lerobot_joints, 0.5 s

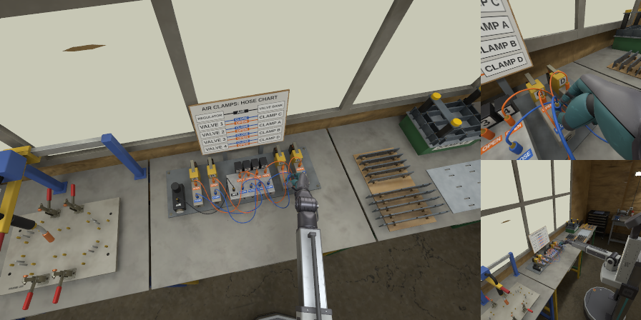R joints 16 87 226 3 -33 53, 911 -199 106, 55 38 -74, 57 -82 0, 0, tips 14 38 122, 16 62 122, 7 32 70, -8 29 64, -17 31 56. Torso joints 633. Base. Camera 496 102 1165, 47 -7 -88, -19 -98 -2
{"j1.pos": 15.7, "j2.pos": 86.9, "j3.pos": 225.6, "j4.pos": 3.0, "j5.pos": -33.4, "j6.pos": 52.8, "grip.pos": 0, "thumb_x.pos": 13.7, "thumb_y.pos": 38.3, "thumb_z.pos": 122.1, "index_x.pos": 16.2, "index_y.pos": 62.4, "index_z.pos": 122.3, "middle_x.pos": 7.2, "middle_y.pos": 32.5, "middle_z.pos": 69.7, "ring_x.pos": -8.0, "ring_y.pos": 28.8, "ring_z.pos": 63.9, "little_x.pos": -17.1, "little_y.pos": 30.9, "little_z.pos": 56.4, "t1.pos": 632.8, "forward.pos": 0.0, "left.pos": 0.0, "turn_left.pos": 0.0}

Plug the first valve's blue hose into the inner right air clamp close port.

{"j1.pos": 15.4, "j2.pos": 86.9, "j3.pos": 225.7, "j4.pos": 2.5, "j5.pos": -33.4, "j6.pos": 53.3, "grip.pos": 0, "thumb_x.pos": 16.3, "thumb_y.pos": 47.4, "thumb_z.pos": 118.9, "index_x.pos": 17.0, "index_y.pos": 52.9, "index_z.pos": 120.0, "middle_x.pos": 6.7, "middle_y.pos": 32.0, "middle_z.pos": 70.1, "ring_x.pos": -7.8, "ring_y.pos": 29.3, "ring_z.pos": 62.1, "little_x.pos": -16.3, "little_y.pos": 31.0, "little_z.pos": 57.2, "t1.pos": 632.9, "forward.pos": -0.1, "left.pos": 0.2, "turn_left.pos": 0.0}
